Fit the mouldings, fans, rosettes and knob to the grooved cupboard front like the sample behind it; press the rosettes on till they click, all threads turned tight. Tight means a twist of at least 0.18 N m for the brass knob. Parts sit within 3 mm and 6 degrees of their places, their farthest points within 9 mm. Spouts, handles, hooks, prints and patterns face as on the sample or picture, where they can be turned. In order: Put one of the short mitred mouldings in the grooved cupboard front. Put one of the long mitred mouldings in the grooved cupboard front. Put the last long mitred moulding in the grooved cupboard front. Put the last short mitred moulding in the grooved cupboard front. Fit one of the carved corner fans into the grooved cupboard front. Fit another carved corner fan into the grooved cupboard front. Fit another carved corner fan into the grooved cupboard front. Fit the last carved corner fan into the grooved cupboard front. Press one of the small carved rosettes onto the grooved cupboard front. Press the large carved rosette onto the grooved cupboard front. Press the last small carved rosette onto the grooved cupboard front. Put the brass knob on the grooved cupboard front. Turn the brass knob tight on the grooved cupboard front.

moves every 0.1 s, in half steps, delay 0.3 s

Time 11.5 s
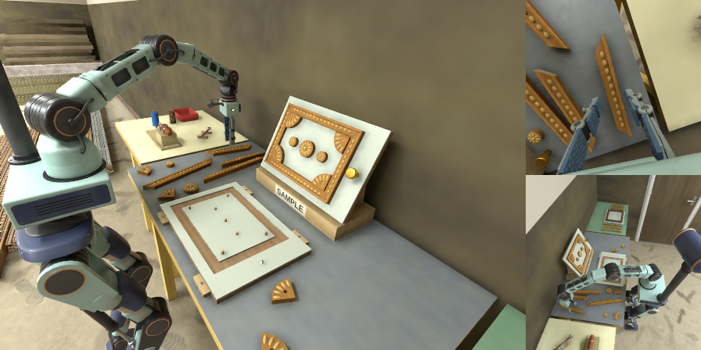C529 R466626558500600500456500590047e419524492

R500518500
R500506500
hold
hold
R500500500500500500471
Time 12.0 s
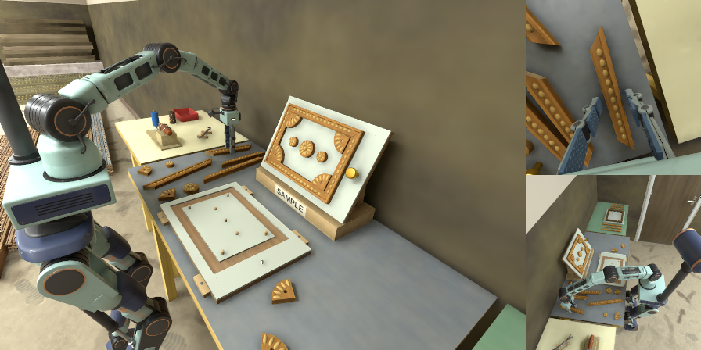C529 R467636559501600499456501590047e420529494

hold
hold
hold
hold
hold
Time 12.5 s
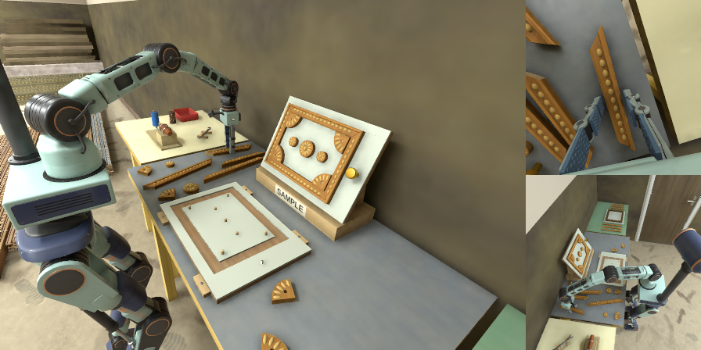C529 R467636558501600499456501590040e420529493

hold
hold
R500488500
R500468500
R500446491
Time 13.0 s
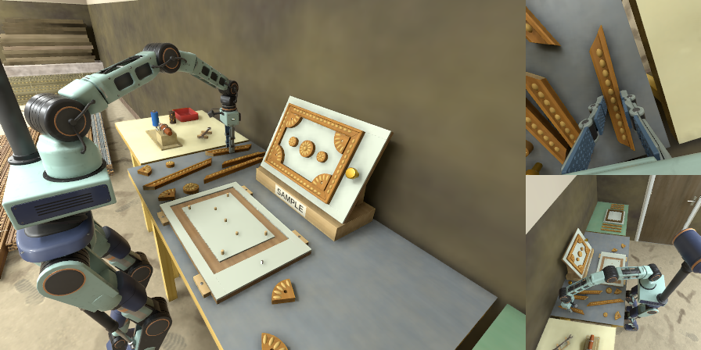C529 R467636558501600499456501590028e420529494

R497432472
R494434443500498500500
R489454410499496502500
R486476387499496502500
R486490378499496502500
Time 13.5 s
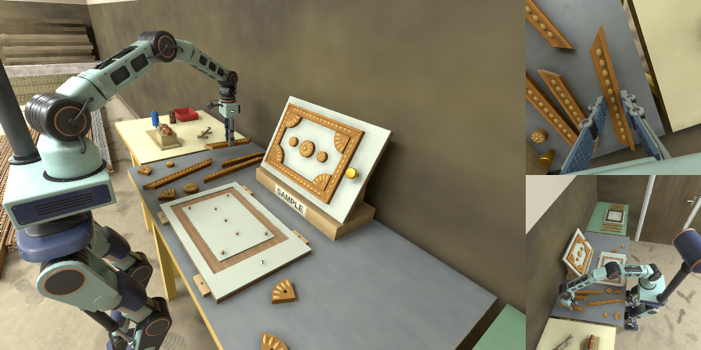C529 R466624554501600500456501590028e418520491

R484498377497494501500
R485500380
R485500375497496501500
R485500375497496501500
R487502376497496501500
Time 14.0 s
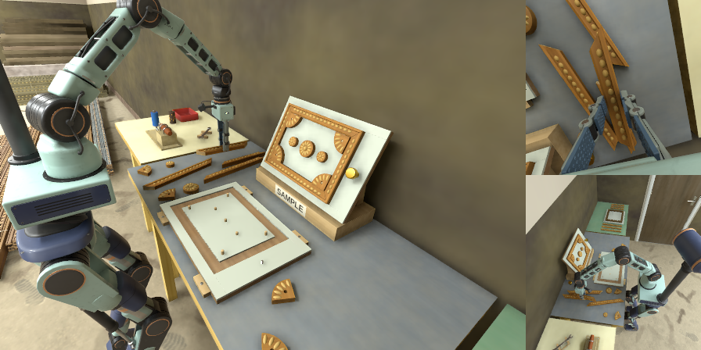C529 R463619524501600501452500588028e415496474

R486502378497496501500
R487500376499496502500
R486500378499496502500
R486502378497496501500
R485504380497496501500
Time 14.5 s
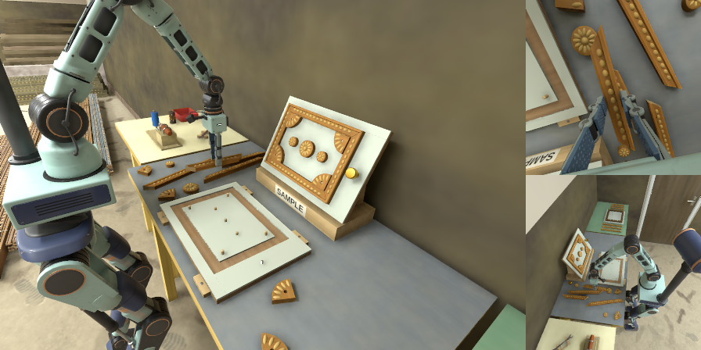C529 R459619490501600500449500586028e413483457

R487508390497496501500
R490514413498496499500
R494520443
R498522475497498501500
R499518493
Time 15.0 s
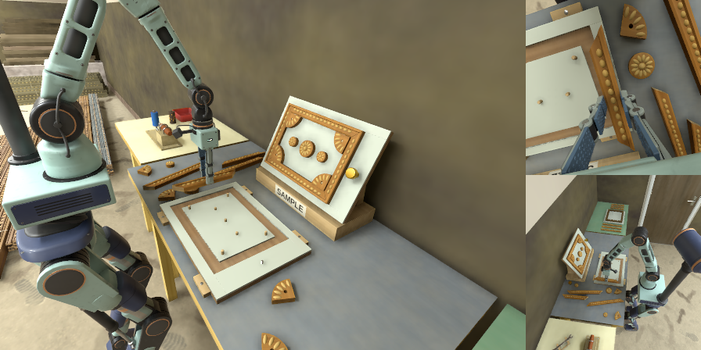C529 R456620458500600500445500584028e411476441

R500508500
hold
hold
R499504502
R497510501
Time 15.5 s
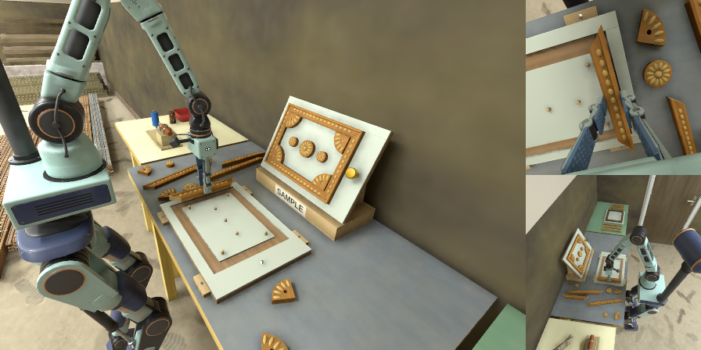C529 R455624453500600499444501583028e414477439

R497518501
R498522499
R500522500
R500516500
R500510500
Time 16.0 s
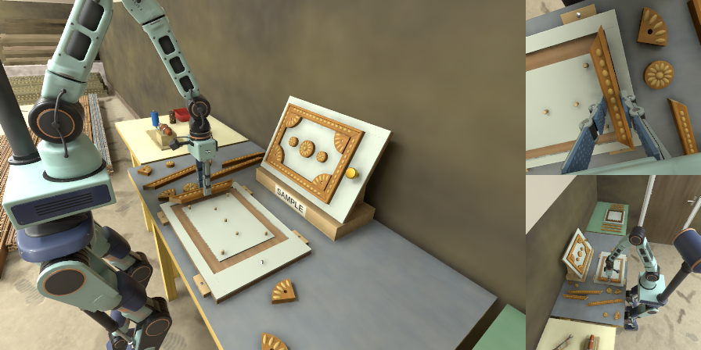C529 R454627453500600499444501583028e416478440

R500506500
hold
hold
R500500500
hold
